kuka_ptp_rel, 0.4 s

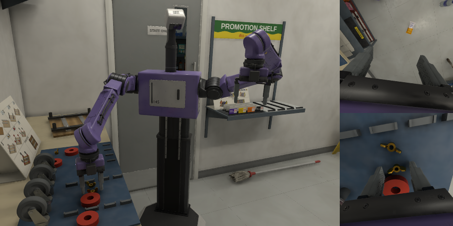R joints 105 -14 -12 45 37 -72 -13, 656 -164 33, 0 0 -100, -58 82 0, 54. L joints 152 68 55 97 58 142 151, 437 392 357, 0 0 -100, 0 100 0, 94. Torso joints 779. Base. Camera 1355 276 550, -94 -20 -27, -21 98 2

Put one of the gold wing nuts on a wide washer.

R: PTP_REL {A1 -0.38, A2 0.13, A3 0.01, A4 -0.52, A5 -0.07, A6 -0.24, A7 0.15}
R: GRIP(14.0)
